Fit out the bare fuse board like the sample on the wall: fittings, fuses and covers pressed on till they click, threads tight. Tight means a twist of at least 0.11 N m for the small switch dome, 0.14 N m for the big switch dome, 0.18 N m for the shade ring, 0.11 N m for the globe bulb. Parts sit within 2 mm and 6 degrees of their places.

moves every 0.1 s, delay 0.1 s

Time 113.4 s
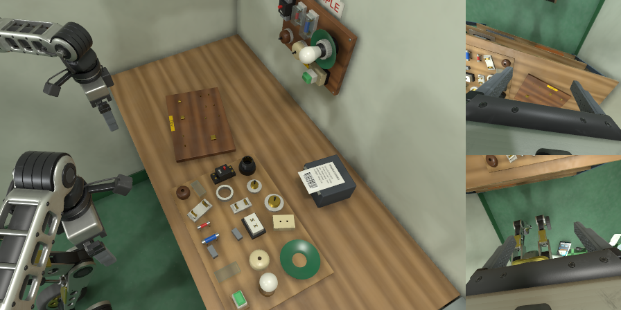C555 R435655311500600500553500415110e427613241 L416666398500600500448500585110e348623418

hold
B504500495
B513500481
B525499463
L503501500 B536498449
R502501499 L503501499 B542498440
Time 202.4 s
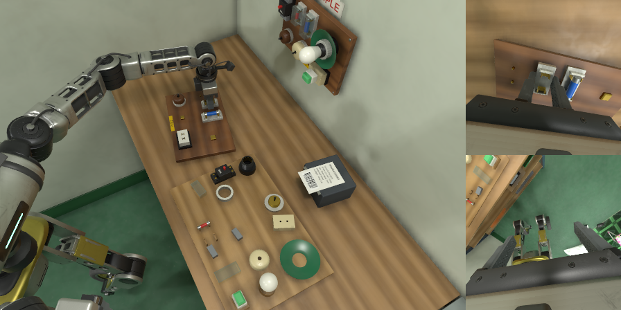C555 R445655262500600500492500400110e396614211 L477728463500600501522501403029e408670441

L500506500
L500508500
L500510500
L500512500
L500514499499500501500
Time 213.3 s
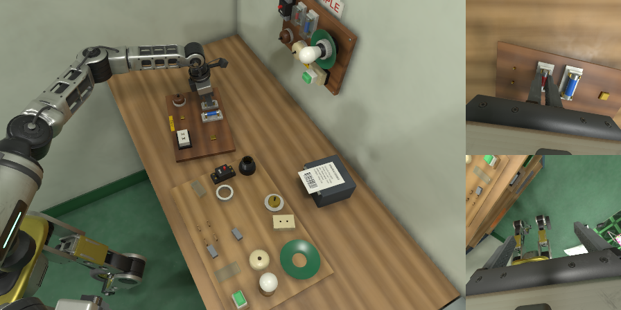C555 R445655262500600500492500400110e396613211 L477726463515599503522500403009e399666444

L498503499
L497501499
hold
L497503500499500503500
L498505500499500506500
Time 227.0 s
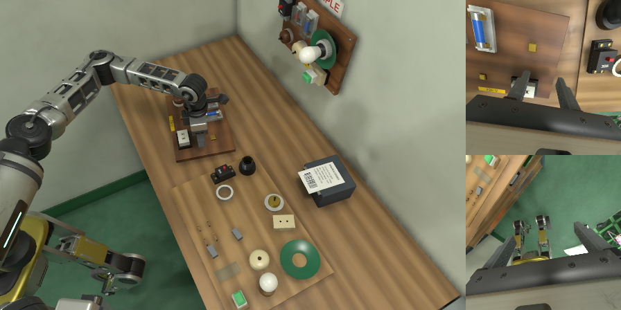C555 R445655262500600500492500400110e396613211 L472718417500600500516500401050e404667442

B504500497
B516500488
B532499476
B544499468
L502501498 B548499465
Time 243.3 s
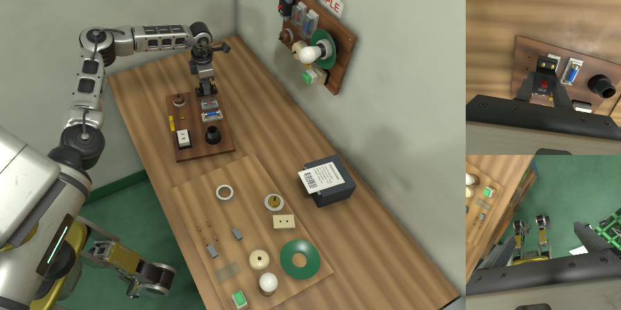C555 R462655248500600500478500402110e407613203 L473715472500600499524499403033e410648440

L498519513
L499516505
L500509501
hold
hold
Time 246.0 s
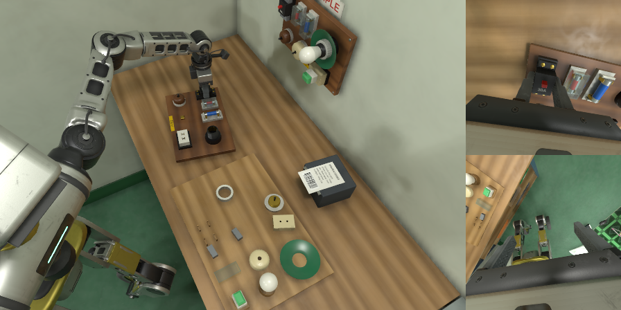C555 R462655248500600500478500402110e407613203 L472727477500600500522500403033e414650440

L500498500500501500507
hold
hold
L500499500
L500492499
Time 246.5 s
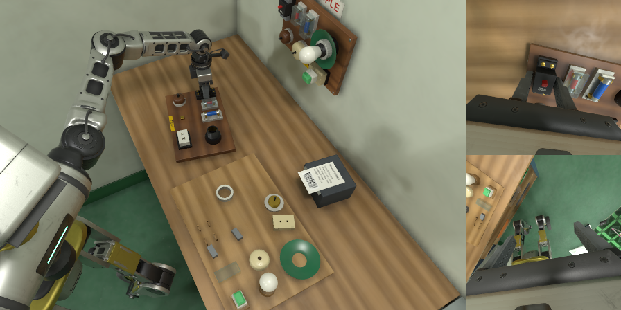C555 R462655248500600500478500402110e407613203 L472726477500600500522500402040e414650440

L500483499
L501475495500499500500
L503472487e490494499
L506478471500498500500e488495499
L509488457500496500500e490494499
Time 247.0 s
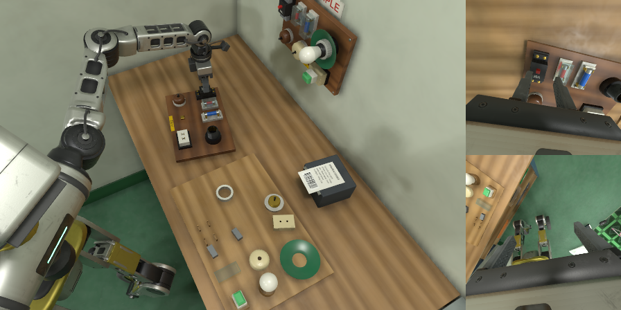C555 R462655248500600500478500402110e407613203 L473714470500600500524500403040e409647440

L510496450500495500500e493495499
L511501449499495500506
L511503449499496500500
L511503448499496500500
L511503448499496500500
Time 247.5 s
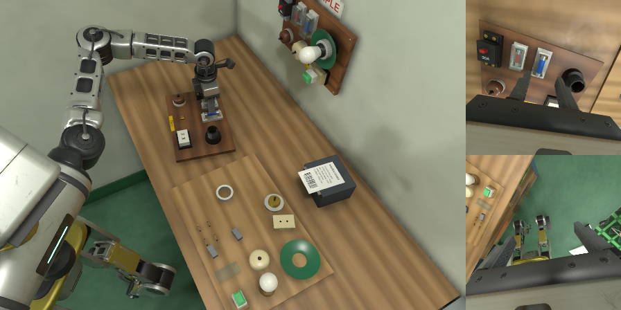C555 R462655248500600500478500402110e407613203 L479714442500600500532500405046e408645439

L511503448500496500500
L511503448500495501500
L511503449499495501500
L511503449499496500500
L510503448500496500500
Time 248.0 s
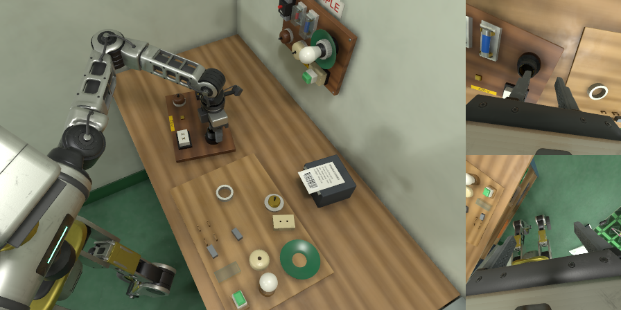C555 R462655248500600500478500402110e407613203 L485715413500600500539500408046e419651440

L510503449500495500500
L511503449499495500500
L511502448499496500500
L511502448500496500500
L511503449500496500500e543524480
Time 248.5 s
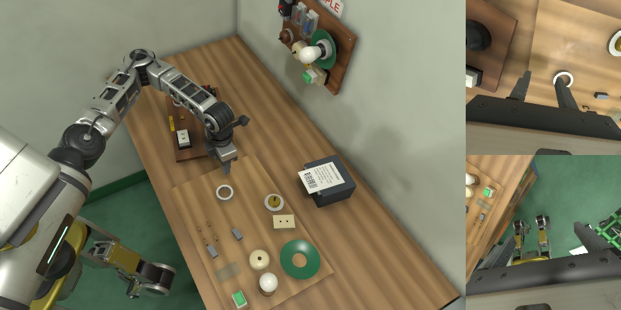C555 R462655248500600500478500402110e407613203 L491717384500600500547500412046e439665435

L511503449500496500500
L511502449500495500500
L510503448499495500500
L510502449499496500500
L510503451500496500500
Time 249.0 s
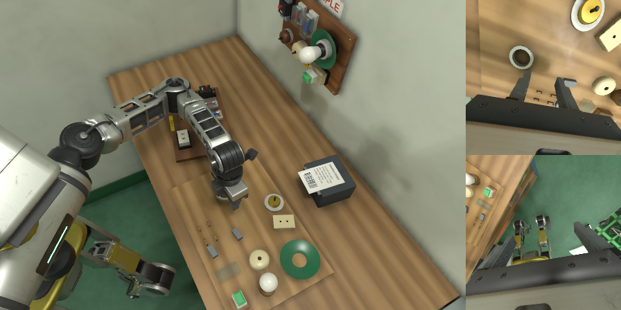C555 R462655248500600500478500402110e407613203 L497718356500600500554500416046e462676418

L509504458500497500500
L506506468500498500500
L504510482500498499500
L502513492
L500509498
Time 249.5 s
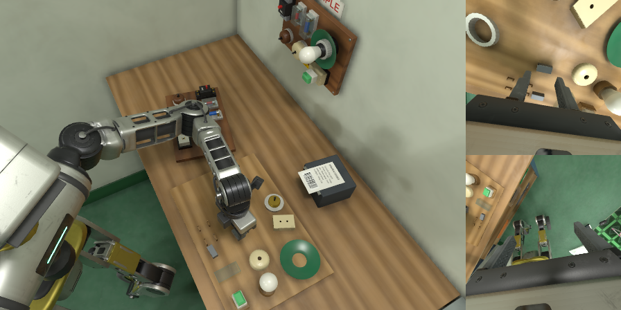C555 R462655247500600500478500402110e407613203 L500723341500600501558500419046e470681405

L500503500
hold
hold
L500505501
L500510501
L501513501
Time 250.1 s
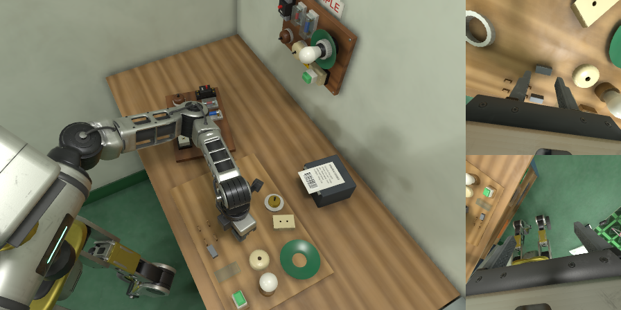C555 R462655247500600500478500402110e407613203 L500725341500600500558500419046e470682406

L501514501500501500500
L500513500
L500511500
L500507500
L500504500
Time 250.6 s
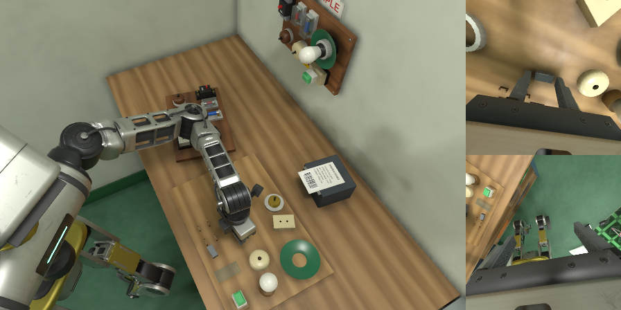C555 R462655247500600500478500402110e407613203 L500732342500600500557500418046e469684406

hold
hold
L500500500500500500460
L500500500500500500460
L500500500500500500467
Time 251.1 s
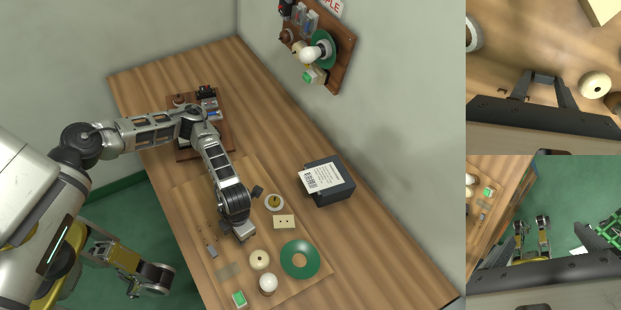C555 R462655247500600500478500402110e407613203 L500732342500600500557500418033e469685406

hold
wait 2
L500491500
L499482502
L497476509
L495473518500501501500
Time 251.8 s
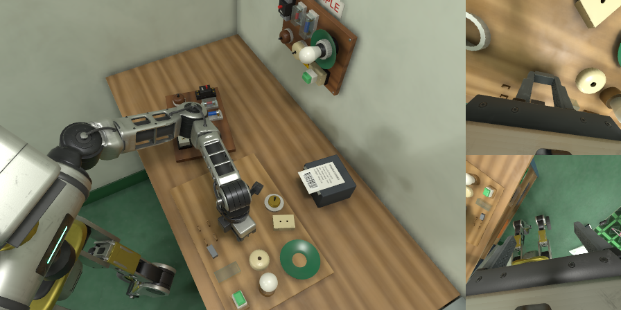C555 R462655247500600500478500402110e407613203 L499726343501600500557500418033e469682408

L492475531500503501500
L489481542500504500500
L487489548500504500500
L487495550500504501500
L487498551500504501500
